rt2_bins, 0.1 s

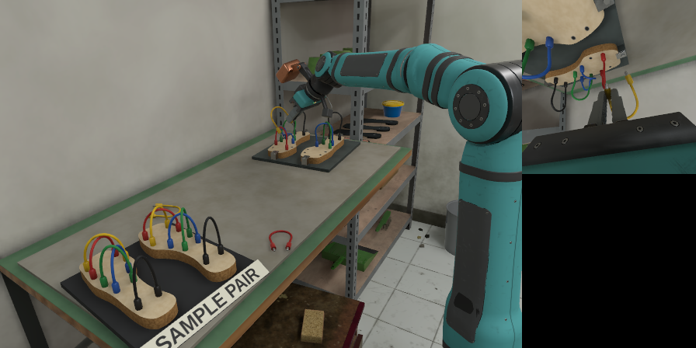R 700 -369 157, 69 -8 -72, 12 99 1, 10. Camera 47 670 490, 56 -73 -39, -81 -58 -6

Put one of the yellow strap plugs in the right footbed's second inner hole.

0 131 123 121 127 124 120 255
